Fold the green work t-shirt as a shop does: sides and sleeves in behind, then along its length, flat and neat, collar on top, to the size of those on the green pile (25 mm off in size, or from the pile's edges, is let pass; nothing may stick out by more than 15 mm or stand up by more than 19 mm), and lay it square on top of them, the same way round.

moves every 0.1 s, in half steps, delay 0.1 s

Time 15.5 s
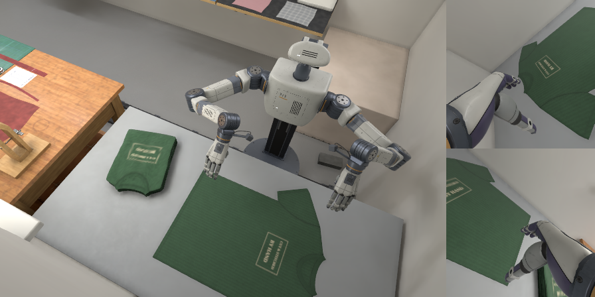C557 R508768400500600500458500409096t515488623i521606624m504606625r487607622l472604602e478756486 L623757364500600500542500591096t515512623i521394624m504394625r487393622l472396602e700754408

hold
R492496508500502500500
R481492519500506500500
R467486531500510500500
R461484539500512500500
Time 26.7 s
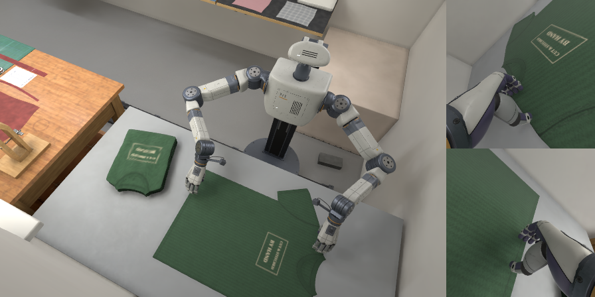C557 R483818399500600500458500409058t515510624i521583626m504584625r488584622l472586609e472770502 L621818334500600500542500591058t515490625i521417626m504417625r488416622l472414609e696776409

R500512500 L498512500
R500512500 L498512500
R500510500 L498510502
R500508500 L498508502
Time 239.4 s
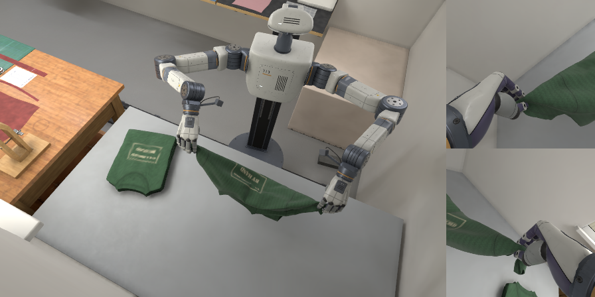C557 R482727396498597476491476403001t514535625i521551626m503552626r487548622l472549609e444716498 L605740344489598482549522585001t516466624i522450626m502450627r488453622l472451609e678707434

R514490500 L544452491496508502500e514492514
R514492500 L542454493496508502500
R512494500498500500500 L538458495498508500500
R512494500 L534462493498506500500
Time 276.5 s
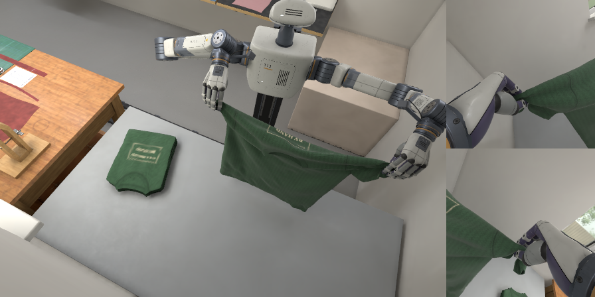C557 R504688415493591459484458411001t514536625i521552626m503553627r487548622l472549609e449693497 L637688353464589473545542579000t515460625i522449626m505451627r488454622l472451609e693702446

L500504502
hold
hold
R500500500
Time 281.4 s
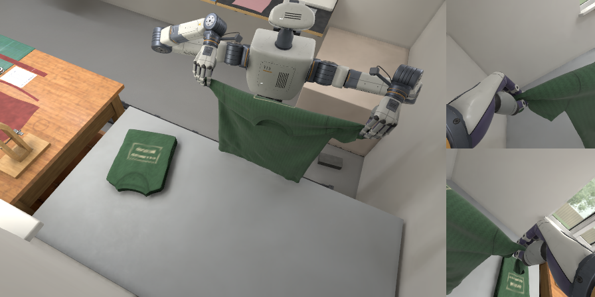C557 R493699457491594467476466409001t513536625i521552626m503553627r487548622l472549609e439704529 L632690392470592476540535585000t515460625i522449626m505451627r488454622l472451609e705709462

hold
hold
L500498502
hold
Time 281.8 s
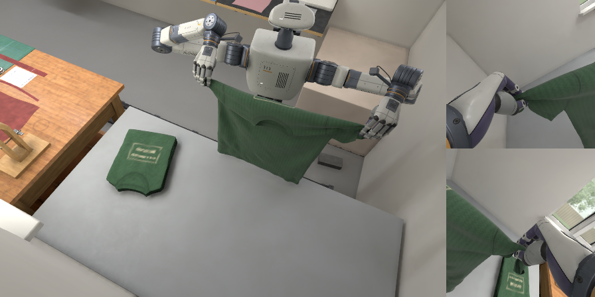C557 R493699457491594467476466409001t513536625i521552626m503553627r487548622l472549609e439704529 L631690393470592476540535585000t515460625i522449626m505451627r488454622l472451609e705709462

L500498500
hold
hold
hold
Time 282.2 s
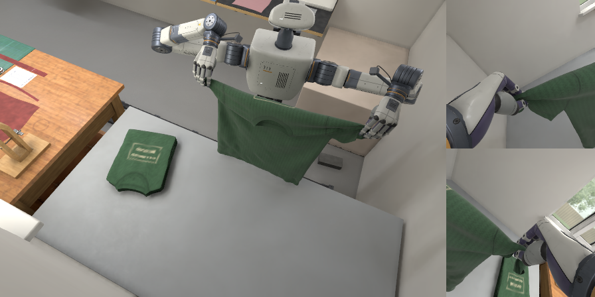C557 R493699457491594467476466409001t513536625i521552626m503553627r487548622l472549609e439704529 L631690393470592476540535585000t515460625i522449626m505451627r488454622l472451609e705709462

hold
hold
R496506490502500500500 L496508490
R489516480 L489518478502500500500
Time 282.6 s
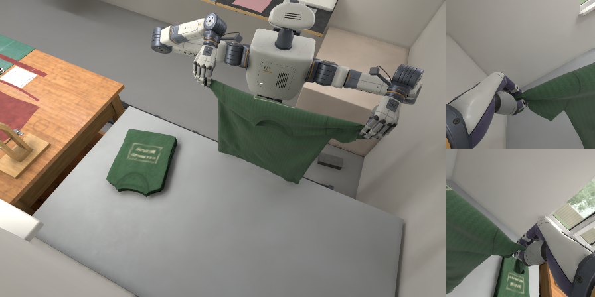C557 R493699457491594467476466409001t513536625i521552626m503553627r487548622l472549609e439704529 L631690392470592476540535585000t515460625i522449626m505451627r488454622l472451609e705709462

R485524470 L483526466
R483528466 L481528463
R481532463502500500500 L481532463500498498500
R481534463 L481534463e492494488
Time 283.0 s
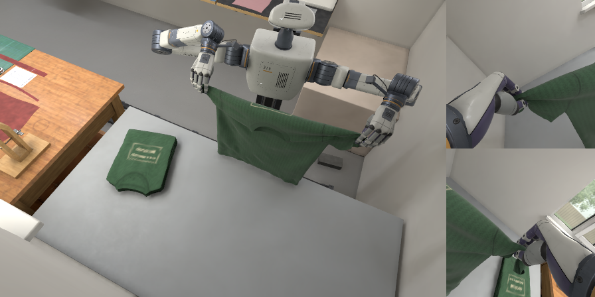C557 R489705450491594468476467409001t513536625i521552626m503553627r487548622l472549609e438707529 L627696385471593477540533585000t515460625i522449626m505451627r488454622l472451609e703709459

R479536459 L479538459
R479538455500500500500 L479540455500500500500
R477542453 L477546453
R477544451 L477548451500500498500
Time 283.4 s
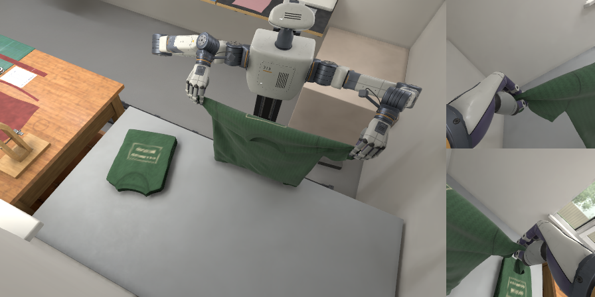C557 R485713441491595469476468408001t513536625i521552626m503553627r487548622l473549609e438711528 L623705376471593478540533586000t515460625i522449626m505451627r488454622l472451609e701708455

R475546451502500500500 L477548449
R475548449e498512494 L475550449500498498500
R474550447e500508492 L474552447502498498500
R474548447 L474554447
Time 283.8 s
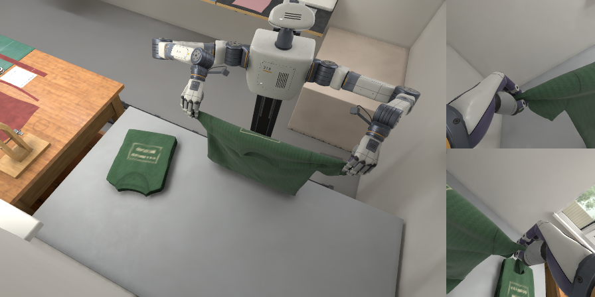C557 R480722430491595470476469408001t513536625i521552626m503553626r487548622l472549609e437713526 L618715365473594478540531586000t515460625i522449626m505451627r488454622l472451609e697709449

R474552445500500498500 L474556445500500498500
R472554445502500498500 L472556445
R472552443 L472556445500500498500
R472554443 L474560445500498498500e465504463
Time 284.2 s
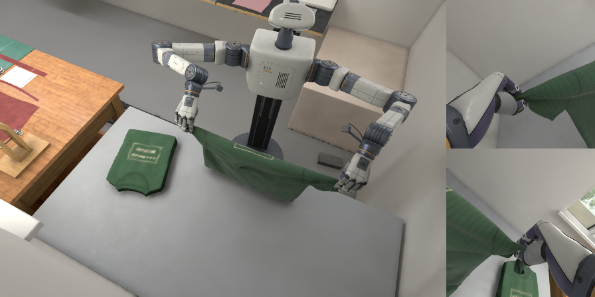C557 R474733419492596471476470408001t513536625i521552626m503553626r487548622l473549609e438716522 L612726354474594479541530586000t515460625i522449626m505451627r488454622l472451609e691711442

R472554443500500500500 L474560445500498498500e463504463
R472554445 L474558445500498498500e461508463
R472552445502500500500 L474558447500500498500e459514463
R474554445 L474560447500500498500e459516467
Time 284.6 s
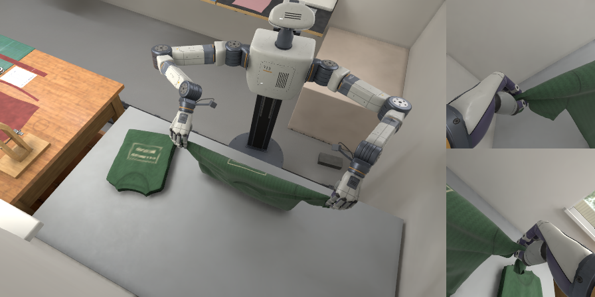C557 R469744407492596472476471407001t513536625i521552626m503553626r487548622l473549609e438719516 L607739343476595479541529587000t515460625i522449626m505451627r488454622l472451609e683712435

R474552445 L474558447500500498500
R474552447 L475556449500498498500
R474550447500502500500e509510466 L475556451500498498500
R475550449 L477556451
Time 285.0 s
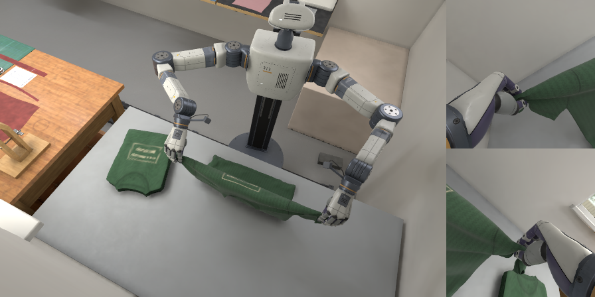C557 R463755396493596473476472407001t513536625i521552626m503553626r487548622l472549609e440723509 L602751332478595480541528587000t515460625i522449626m505451627r488454622l472451609e673716428

R477546451500500500500 L479554453500500498500
R479548453502500500500 L481554455
R479544455 L479550457500500498500
R479544457 L481548459
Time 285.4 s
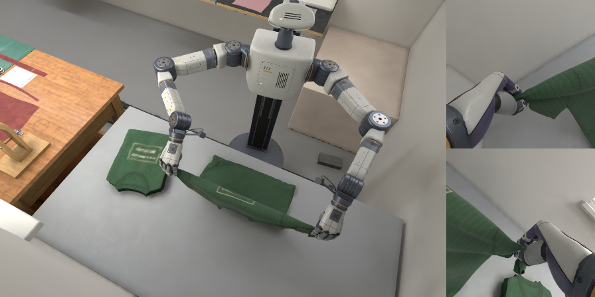C557 R459765386493596475475474407001t513536625i521552626m503553626r487548622l473549609e443726501 L597762323479596481541527587000t515460625i522449626m505451627r488454622l472451609e662721422

R479540461500500500500 L481544463500498498500
R483538462 L483544464
R483536466 L483540466
R485534468500500500500 L487538470
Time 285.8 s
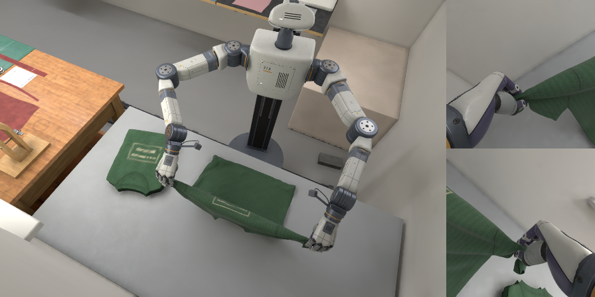C557 R455773378493597475475474407001t513536625i521552626m503553626r487548622l473549609e446729494 L593771315480596481541526588000t515460625i522449626m505451627r488454622l472451609e650727419

R485530470e515508472 L487534472498500498500
R487524474e513502476 L489530476
R492514486 L492518486
R498504496500500500500 L498506496
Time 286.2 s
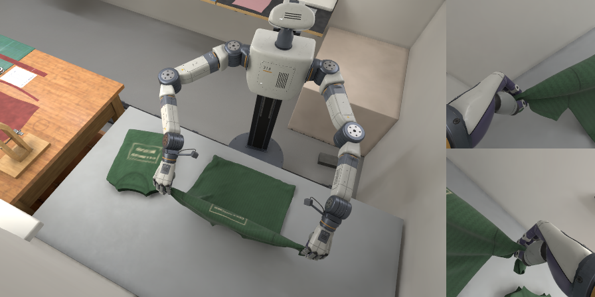C557 R452779373493597475475474407001t513536625i521552626m503553626r487548622l473549609e448730490 L591777311481596480541526587000t515460625i522449626m505451627r488454622l472451609e639731417

hold
hold
hold
hold
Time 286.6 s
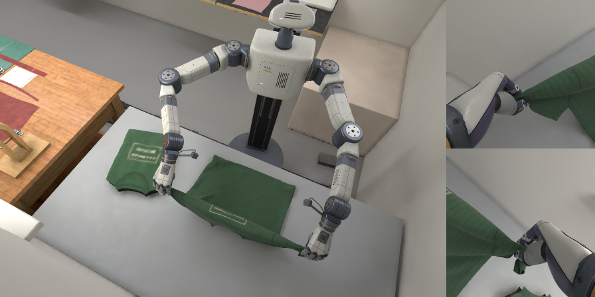C557 R452778373493597475476474407001t513536625i521552626m503553626r487548622l473549609e448730490 L591777311481596480541527587000t515460625i522449626m505451627r488454622l472451609e640731417

hold
hold
hold
hold
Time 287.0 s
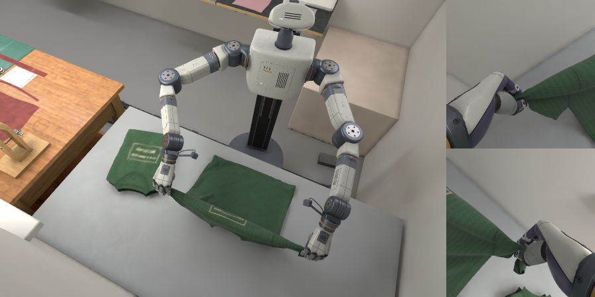C557 R452778373493597475476474407001t513536625i521552626m503553626r487548622l473549609e448730490 L591777311481596480541527587000t515460625i522449626m505451627r488454622l472451609e640731417

hold
hold
hold
hold
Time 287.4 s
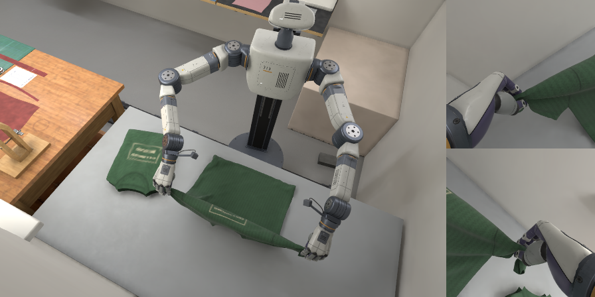C557 R452779373493597475476474407001t513536625i521552626m503553626r487548622l473549609e448730490 L591777311481596480541527587000t515460625i522449626m505451627r488454622l472451609e640731417

hold
R500500500
hold
hold
